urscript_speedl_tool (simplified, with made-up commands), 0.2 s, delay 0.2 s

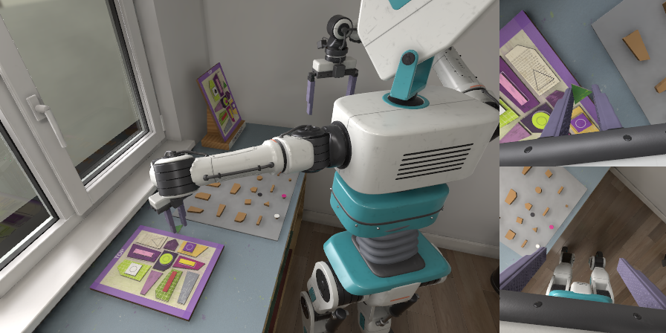R 259 439 935, 0 100 0, 98 0 20, 128. L -285 773 715, 0 100 0, 70 0 71, 34. Base. Camera 1590, -2 59 81, 100 4 0

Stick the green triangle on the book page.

right: speedl(in_tool([0.000, 0.000, 0.000, 0.00, 0.00, 0.00]), a=5)
right: rq_move(0)
left: speedl(in_tool([0.038, -0.117, 0.011, 0.00, 0.00, 0.08]), a=5)
left: rq_move(196)
set_base([0.000, 0.000, 0.00])
